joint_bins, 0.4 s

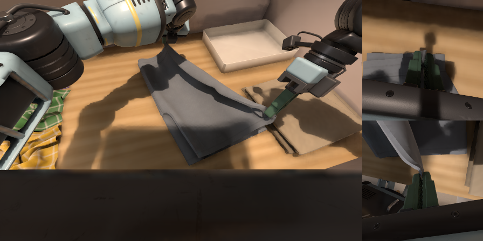R joints 109 60 -66 120 116 -97 38, 383 -226 924, -30 31 -90, 36 -84 -41, 4. L joints 122 2 -93 56 54 -81 68, 733 58 890, 56 25 -79, 23 -96 -14, 7. Torso joints 333. Base. Head 0 62. Camera 202 0 1215, 47 0 -88, 0 -100 0

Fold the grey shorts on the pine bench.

108 140 122 125 102 140 106 3 116 100 124 84 122 140 116 9 128 128 128 128 128 128
